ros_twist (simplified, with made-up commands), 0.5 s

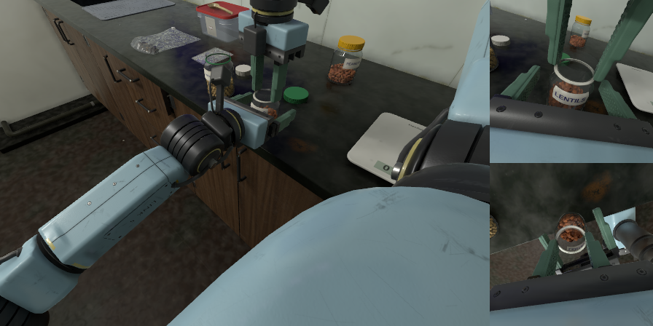R 336 -373 128, 0 0 -100, -99 11 0, 43. L 336 -382 85, 13 -97 -20, -99 -13 1, 96. Camera 77 -56 362, 48 -48 -74, -71 -71 0

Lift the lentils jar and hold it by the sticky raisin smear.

right_twist: {linear: {x: 0.000, y: 0.000, z: 0.000}, angular: {x: 0.00, y: 0.00, z: 0.00}}
right_gripper: {position: 0.033}
left_twist: {linear: {x: 0.001, y: -0.002, z: -0.004}, angular: {x: 0.00, y: 0.00, z: 0.00}}
left_gripper: {position: 0.056}
